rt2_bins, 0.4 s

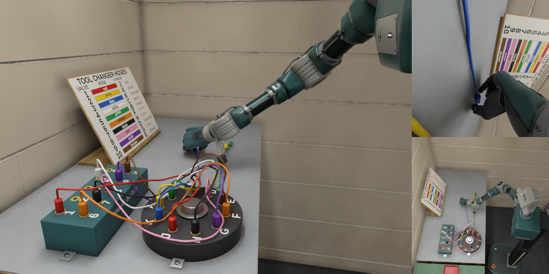R 592 -376 12, 28 -77 -58, 92 38 -6, 18, tips 15 24 125, 14 70 126, 6 44 74, -10 40 66, -22 39 59. Base. Camera 223 578 404, 31 -90 -32, -95 -32 1

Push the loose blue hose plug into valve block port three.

0 128 128 128 128 128 128 237 127 134 128 128 121 128 128 128 128 128 128 128 128 128 128 128 128 128
